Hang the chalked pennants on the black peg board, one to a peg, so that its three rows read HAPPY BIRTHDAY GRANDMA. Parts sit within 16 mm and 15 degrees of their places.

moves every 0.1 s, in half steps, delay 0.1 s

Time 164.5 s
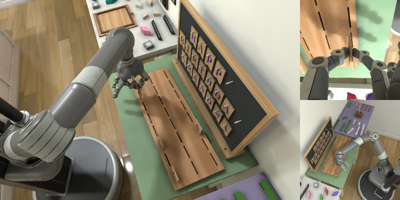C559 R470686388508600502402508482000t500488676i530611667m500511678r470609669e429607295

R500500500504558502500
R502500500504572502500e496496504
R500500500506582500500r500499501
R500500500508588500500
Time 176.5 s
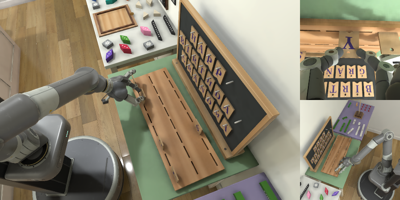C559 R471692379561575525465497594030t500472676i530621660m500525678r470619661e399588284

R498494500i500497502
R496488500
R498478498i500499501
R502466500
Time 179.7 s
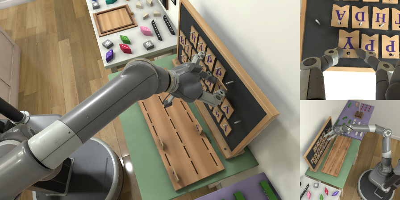C559 R542630341580554526469500595030t500472676i530617664m500525678r470617663e408604265

R516500506
R518500506
R518500504
R520500506
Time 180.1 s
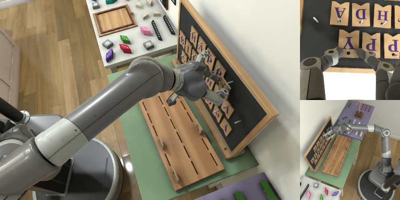C559 R545630343580555526469500595030t500472676i530617664m500525678r470617663e411605267

R520500506i500500499m500498499
R512500506t500501500i500502498m500500499r500502499
Rt500498500i500506495m500502500r500505496
Rt500496500i500508494m500504500r500507495
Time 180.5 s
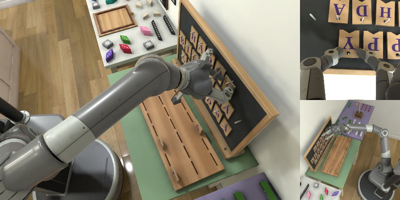C559 R548630344580555526469500595030t500472676i530619662m500526678r470619661e413606269

Ri500506495
hold
hold
R506500502i500503497m500501500
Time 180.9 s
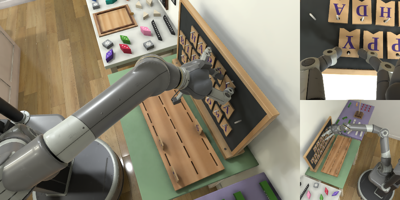C559 R548630344580554526469500595037t500468676i530622660m500529678r470625657e413606269

R510500502
R510500502
R502498500t500504500i500503497m500496500
R486498496t500505500
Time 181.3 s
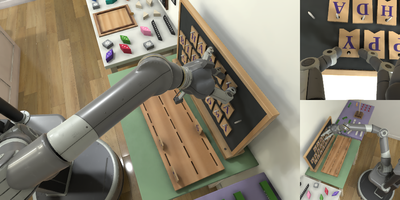C559 R550630344580555526469500595038t500468676i530622659m500530678r470625657e415606270

R470500492m500495500
R448502490498496502500t500505500i500503497m500495500e462490470
R432510496494492504500t500505500m500495500e456492466
R430520514488484506500t500501500m500499500
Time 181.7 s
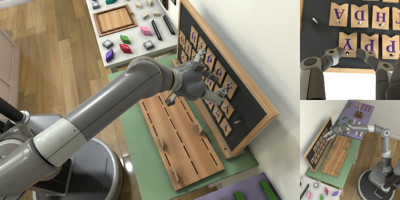C559 R542631343579555527467501594027t500474676i530621660m500524678r470625657e410605266

R438530538482476510500t500501500i500502498m500498500r500497502
R444536548480472512500t500502500i500504497r500500499
R444536550478472512500t500501500i500503498m500498500r500499501
R442536550478472512500t500501500i500501499m500498500r500498502
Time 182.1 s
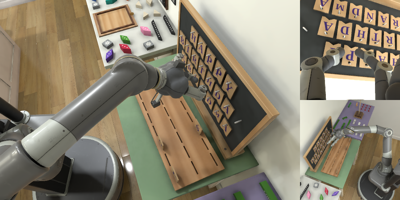C559 R526639351568565532448512585022t500476676i530623659m500521678r470623658e405603264

R444536550478472512500i500502498m500500501r500501499
R444536550480472512500t500501500i500500499m500498500r500499501e516504510
R444534550480472512500i500504496m500501500r500503498
R444534548480472512500i500505496m500500499
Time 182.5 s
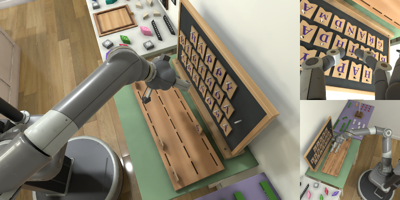C559 R513647363555576534430520569020t500477676i530620661m500520678r470624658e408603267

R444536548478472512500i500505496
R444536550478472512500i500504496
R446536550480472512500i500501499
R444534550480472512500i500501499
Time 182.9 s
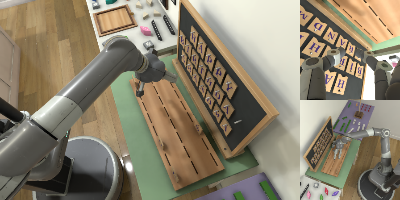C559 R502654372543584532417523552020t500477676i530623658m500520677r470623658e410602271

R444534548478472512500i500503497e524496540
R444534550478472510500e526498542
R446536550480474510500
R444536550480474512500
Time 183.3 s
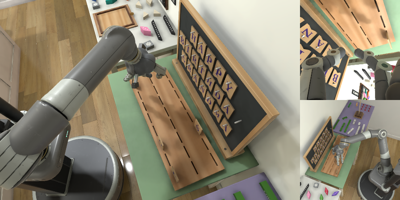C559 R488663384529593524406522526020t500477676i530623659m500520677r470623658e417601283

R444536550478472512500
R444536550478472510500
R444534552480472510500
R444534552480472512500
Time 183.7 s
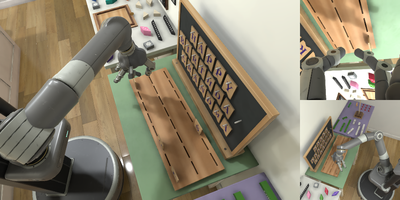C559 R476670394518597515402518505020t500477676i530623659m500520677r470623658e420600293

R446538548480474512500
R452544542482478508500e526516558
R462550534486482506500
R480546518
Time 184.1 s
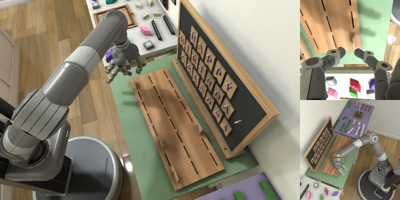C559 R465679403509599503402510484020t500477676i530623659m500520677r470623658e425601307

R494536506498498502500
R500520498
hold
hold
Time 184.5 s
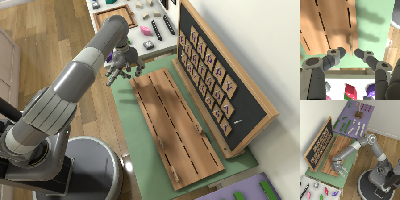C559 R463686405508600501402508482020t500477676i530623659m500520677r470623658e428604310

hold
hold
Re516516492
Re530532486
Re532540486
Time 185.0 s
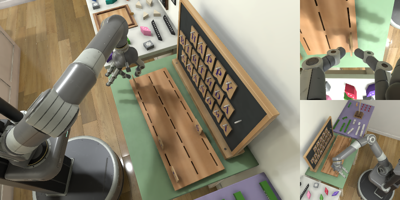C559 R463686405508600502402508482020t500477676i530623659m500520677r470623658e430605310

Re530540490
Re530540492
Re530542494
Re528542496
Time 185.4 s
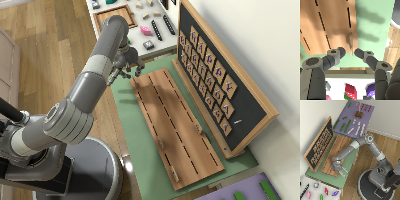C559 R463686405508600502402508482020t500477676i530623659m500520677r470623658e438617307

Re520530498
hold
hold
hold
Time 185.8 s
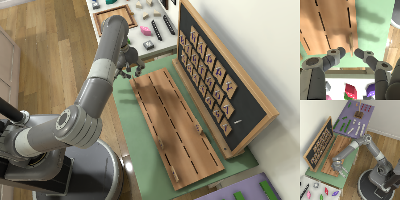C559 R463686405508600502402508482020t500477676i530623659m500520677r470623658e441620306

R500510500
R498522500
R498534500500498500500
R500538500
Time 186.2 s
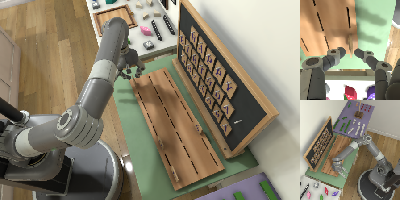C559 R463689405508600501402508482020t500477676i530623659m500520677r470623658e441621306

R500534500e512522498
R500528500e510520500
R500514500e504510500
R500504500
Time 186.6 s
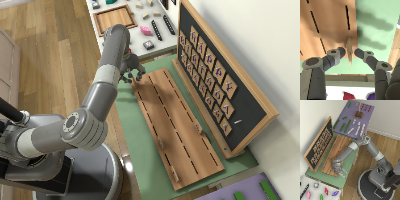C559 R463696405508600502402508481020t500477676i530623659m500520677r470623658e443626306

Rt500504500i500502498m500497500
hold
Rt500504500m500496500
Rt500504500m500496500
Rt500504500
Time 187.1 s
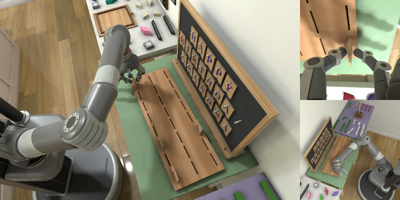C559 R463696405508600502402508481013t500481676i530622660m500517677r470623658e443626306

Rt500504500m500496500
Rt500504500m500496500
Rt500504500
Rt500504500m500496500
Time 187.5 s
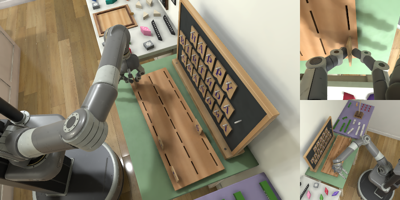C559 R463696405508600502402508481004t500485676i530622660m500513678r470623658e443626306

Rt500504500m500496500
Rt500501499i500502498m500497499r500501499
Rt500502498i500499501m500495497r500497502
R500498500i500496503r500495504
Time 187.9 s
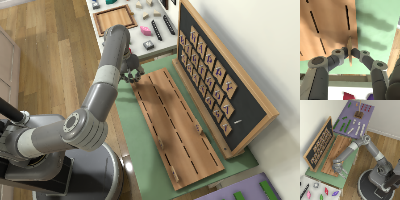C559 R463696405508600502402508481002t500487676i530621661m500512678r470622660e443626306

R500490500t500505499i500495504m500494498r500495504
R500478500r500498502
R500470500i500494504r500499500
R500464498t500504499
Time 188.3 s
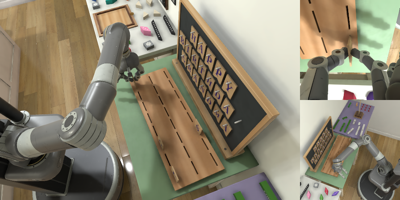C559 R463692405508600502402508481000t500488676i530615665m500511678r470614666e442623306

R500460498i500495503r500499500e490482502
R500460500500504500500i500494503r500494504e492486504
R500476502500520500500i500494504r500492505e496492506
R498492500502540500500
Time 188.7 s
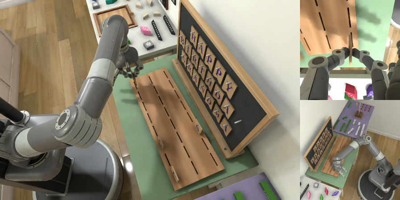C559 R463685405508600501401508487000t500488676i530608669m500512678r470609669e440620307

R500500500504558500500
R500500498506572502500e504506498
R500500500508582502500
R502500500508588502500e506510498
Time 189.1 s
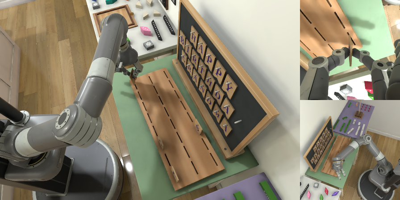C559 R463685405508600502408507539000t500488676i530606671m500512678r470606671e441621307

R500500500508592500500
R500500500508596500500e506512500
R500500500508596502500
R500500500508594502500e506512502
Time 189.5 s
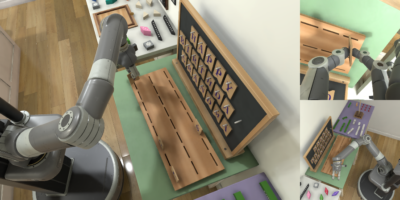C559 R463685405508600502457502590000t500488676i530606671m500512678r470606671e442623306

R498500498508594502500
R498500500508596502500e508512500
R500500500508596502500
R500500500508596502500e508514502
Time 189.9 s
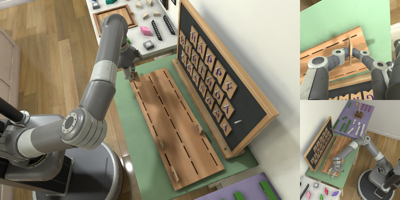C559 R463685405508600502529496596000t500488676i530606671m500512678r470606671e443625306

R500500498508592502500
R500500500508590502500e508516502
R500500500506584502500
R500500500506574500500e506512502
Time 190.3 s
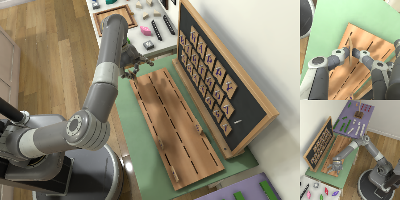C559 R463685405508600502583493555000t500488676i530606671m500512678r470606671e445628307

R496502496506548494500
R494508490508518486500
R492514484510502476500
R492518478512498470500
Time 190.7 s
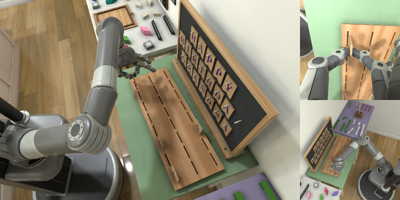C559 R463686403516599504592484536000t500488676i530606671m500512678r470606671e445630304

R490518478514498466500e496516444
R488520478514500466500e496518448
R488522478514500466500e492512452
R488522476514500466500e490508456
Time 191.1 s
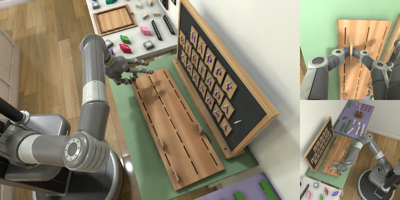C559 R461690399540590515584457533000t500488676i530605671m500512678r470606671e444633292

R490520478512500468500e490504464
R490518482510500472500
R492514486508500478500
R494508490506500484500
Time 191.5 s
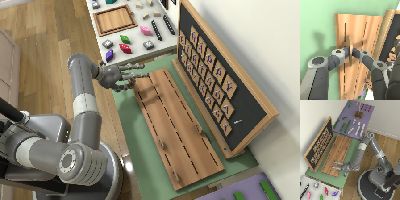C559 R459694394561576523571434527000t500488676i530605671m500512678r470606671e442633283

R498506494504500492500
hold
hold
hold
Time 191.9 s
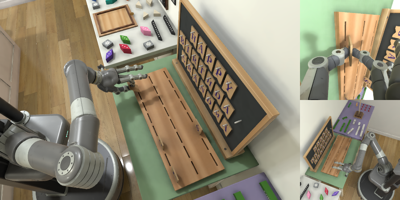C559 R459695394564573524568431526000t500488676i530605671m500512678r470606671e441633282

R494504496
R488510492
R488510494
R492508496
R496504498500500502500
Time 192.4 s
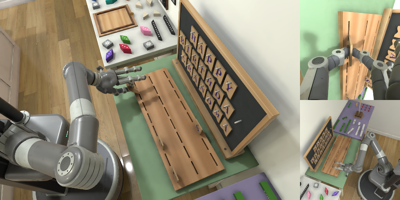C559 R457696393564573524568432526000t500488676i530605671m500512678r470606671e441634282

R500500500498500506500
R508494502494502516500
R514490506490502528500
R518488508488500532500
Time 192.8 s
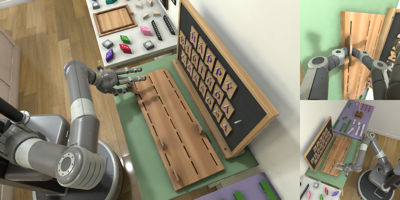C559 R457697392560577522572436527000t500488676i530605671m500512678r470606671e441634282

R520488508488500534500e512512518
R520490506488500534500
R520494506488500532500
R520494508488500532500
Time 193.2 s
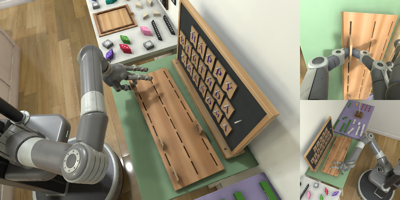C559 R461694394535593513587462532000t500488676i530605671m500511678r470606671e444636287

R520496510488500530500
R514498504492500518500
R504498500498500506500
hold
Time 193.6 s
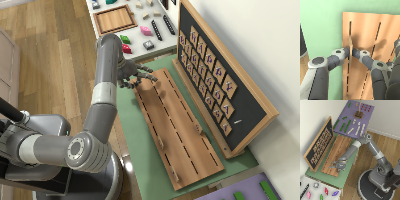C559 R464694395518598506592481535000t500488676i530605671m500511678r470606671e445635292

hold
R508502504496500510500
R516502508494500518500
R520504508494500514500
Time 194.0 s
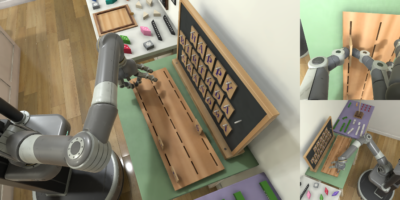C559 R465694396513599505593486535000t500488676i530605671m500511678r470606671e446634295

R518500506t500502499m500495498
R510500502t500501500m500498500
Rt500499500m500501500e504508500
Rt500498500m500502500
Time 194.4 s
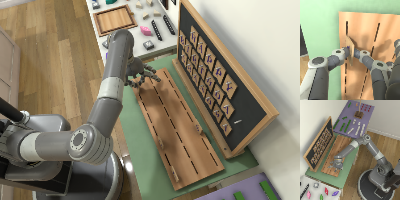C559 R468694397509600503593491535001t500488676i530605671m500512678r470606671e446635298

Rt500496500m500503500
R500500500t500495500m500504500
Rt500490500i500509494m500508500r500509494
Ri500514490r500513491
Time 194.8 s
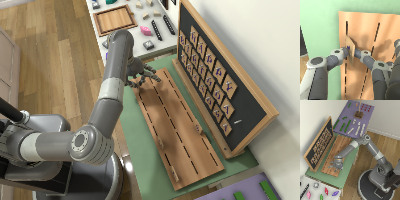C559 R468694397509600503593491535009t500484676i530606671m500516678r470606671e447635298

Ri500515489r500514490
Ri500511491r500510492
R500498500t500497500m500503500r500507494
R502486502t500491500i500504497m500508500
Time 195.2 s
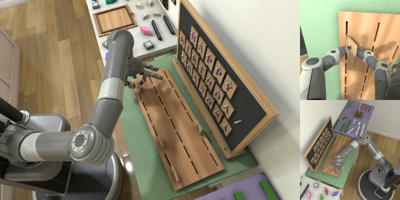C559 R468694397509600503593490535022t500476676i530621660m500522678r470621660e447635298

R506468502t500492500r500503498
R508448504500498500500i500501499
R510436504500496498500
R502456502496484492500e486468510
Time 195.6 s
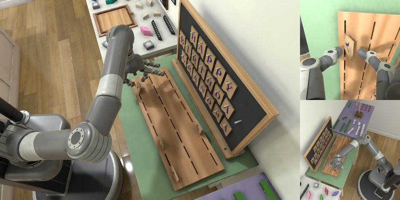C559 R469688397509600503593491535036t500469676i530625657m500529678r470625657e445631299

R494484500492474488500e490480506
R490498500490470486500i500503497e490482502
R488500498490468486500i500503497
R486500496490468486500
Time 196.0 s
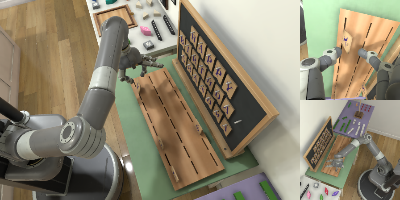C559 R469682397518598500583485554038t500468676i530620661m500529678r470625657e441624300

R488500496492470486500i500503497
R488500498492470486500i500503497
R488500498492470486500i500503497
R488502496492468486500i500503497e492490492
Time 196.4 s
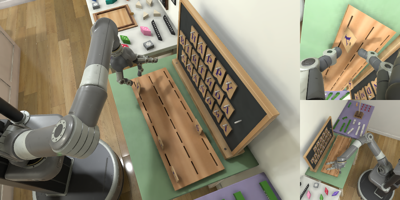C559 R466682397529596499566481573038t500468676i530618663m500529678r470625657e439619299

R488500496490468486500i500503497e492492490
R490500498490470486500
R488500498492470486500i500505496
R488500496492468486500i500506495
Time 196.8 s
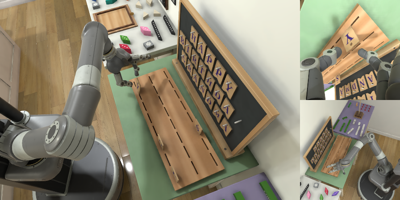C559 R464682396539592501544481588038t500468676i530615665m500529678r470625657e436617296

R488502494492468486500
R488502498492470486500i500505496
R490500496490470486500i500505496e492494486
R490500496490470486500i500505496
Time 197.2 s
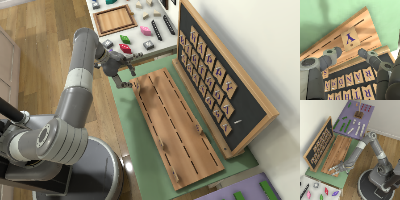C559 R462682396547588505523482596038t500468676i530619662m500529678r470625657e434615294

R490504496492470486500i500503497
R492506496492468486500
R496508498492468486500i500502498
R498510498492470486500
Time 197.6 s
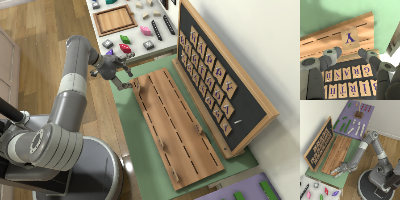C559 R460683395555583511497488599038t500468676i530623658m500529678r470625657e432614289

R496510498492470486500e496506478
R496510498492472486500e498508478
R498508498492476488500e498506480
R500506498494482492500e496504484
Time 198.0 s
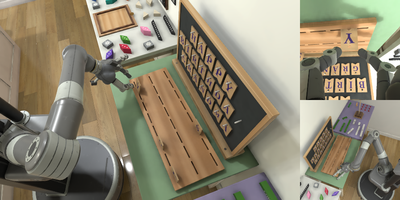C559 R459685395561577520472497596038t500468676i530625657m500529678r470625657e431615284

R500504498498488496500
R500502498500494498500
hold
hold
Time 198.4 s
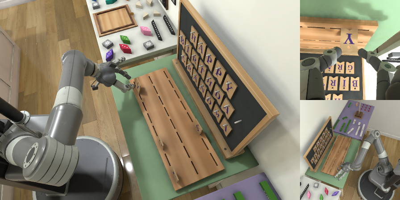C559 R459686395561575524464500593038t500468676i530625657m500529678r470625657e430616282

hold
R506512502
R514524506
R520528508
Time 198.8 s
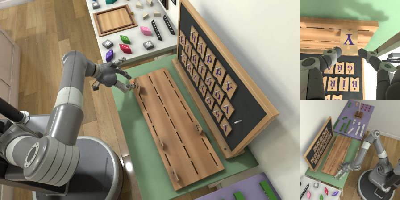C559 R461688395561575524464500593038t500468676i530625657m500529678r470625657e432617283

R520526506
R518516506
R514508506
R508502502
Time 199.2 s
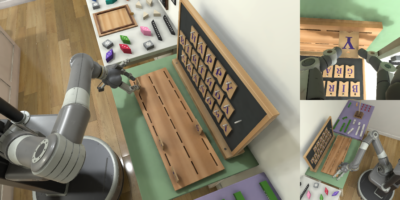C559 R465692397561575524464500593038t500468676i530625657m500529678r470625657e434618285

hold
R500500500
Rt500505500m500495500
Rt500502499i500499501m500496499r500499501
Rt500502499i500496503r500497502
